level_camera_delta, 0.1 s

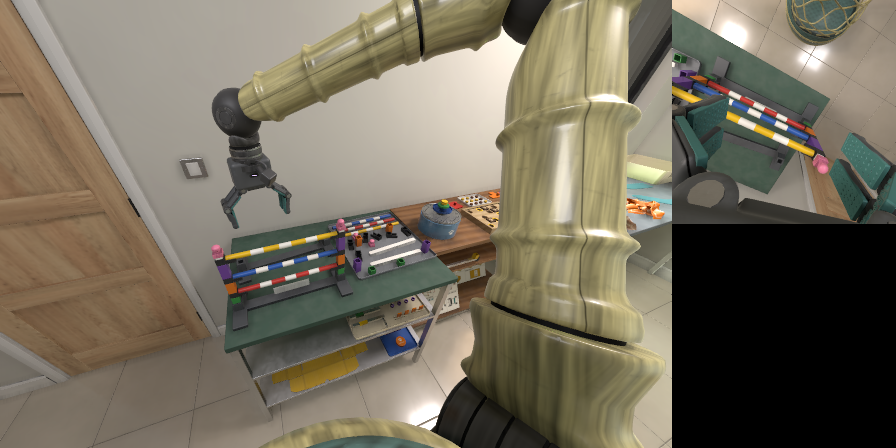R -187 304 468, 0 100 0, -86 0 -51, 112. Base. Camera 745, 0 57 82, 100 0 0

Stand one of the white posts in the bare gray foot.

R500500500 B503500498
